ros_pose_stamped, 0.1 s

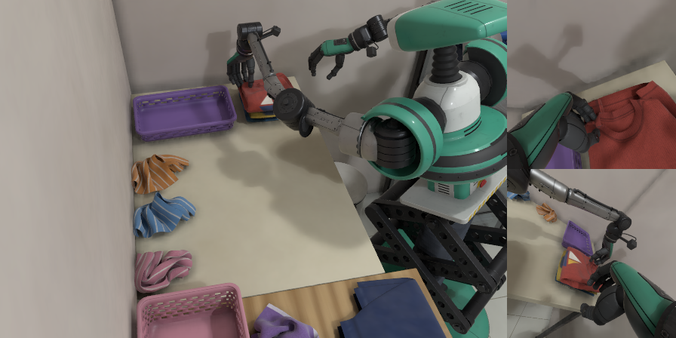R 514 -39 898, 22 16 -96, 73 63 27, 36, tips 15 21 124, 21 72 125, 4 72 125, -13 72 122, -27 75 109. L 718 98 828, -29 8 -95, -92 25 30, 19, tips 15 -32 122, 21 -64 124, 4 -68 124, -13 -65 122, -28 -67 110. Base. Camera -289 1068 1772, 51 -51 -69, -70 -71 0
right_pose: {position: {x: 0.5143, y: -0.0386, z: 0.8977}, orientation: {x: 0.414, y: 0.900, z: 0.120, w: 0.066}}
right_gripper: {position: 0.0358}
right_thumb: {thumb_x: 0.0151, thumb_y: 0.0214, thumb_z: 0.1240}
right_index: {index_x: 0.0212, index_y: 0.0722, index_z: 0.1254}
right_middle: {middle_x: 0.0039, middle_y: 0.0723, middle_z: 0.1250}
right_ring: {ring_x: -0.0125, ring_y: 0.0724, ring_z: 0.1218}
right_little: {little_x: -0.0274, little_y: 0.0746, little_z: 0.1092}
left_pose: {position: {x: 0.7181, y: 0.0978, z: 0.8276}, orientation: {x: 0.599, y: -0.786, z: -0.123, w: 0.091}}
left_gripper: {position: 0.0189}
left_thumb: {thumb_x: 0.0155, thumb_y: -0.0321, thumb_z: 0.1224}
left_index: {index_x: 0.0210, index_y: -0.0640, index_z: 0.1239}
left_middle: {middle_x: 0.0042, middle_y: -0.0681, middle_z: 0.1243}
left_ring: {ring_x: -0.0125, ring_y: -0.0653, ring_z: 0.1219}
left_little: {little_x: -0.0279, little_y: -0.0672, little_z: 0.1097}
base: {forward: 0.0000, left: 0.0000, turn_left: 0.000}

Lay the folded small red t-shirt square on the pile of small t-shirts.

right_pose: {position: {x: 0.5144, y: -0.0385, z: 0.8979}, orientation: {x: 0.414, y: 0.900, z: 0.120, w: 0.067}}
right_gripper: {position: 0.0357}
right_thumb: {thumb_x: 0.0152, thumb_y: 0.0214, thumb_z: 0.1240}
right_middle: {middle_x: 0.0039, middle_y: 0.0727, middle_z: 0.1250}
right_ring: {ring_x: -0.0126, ring_y: 0.0730, ring_z: 0.1218}
right_little: {little_x: -0.0274, little_y: 0.0745, little_z: 0.1092}
left_pose: {position: {x: 0.7163, y: 0.0987, z: 0.8272}, orientation: {x: 0.599, y: -0.786, z: -0.123, w: 0.092}}
left_gripper: {position: 0.0000}
left_thumb: {thumb_x: 0.0171, thumb_y: -0.0474, thumb_z: 0.1178}
left_index: {index_x: 0.0205, index_y: -0.0557, index_z: 0.1218}
left_middle: {middle_x: 0.0042, middle_y: -0.0632, middle_z: 0.1231}
left_ring: {ring_x: -0.0125, ring_y: -0.0639, ring_z: 0.1218}
left_little: {little_x: -0.0278, little_y: -0.0658, little_z: 0.1096}
base: {forward: -0.0001, left: 0.0002, turn_left: 0.000}
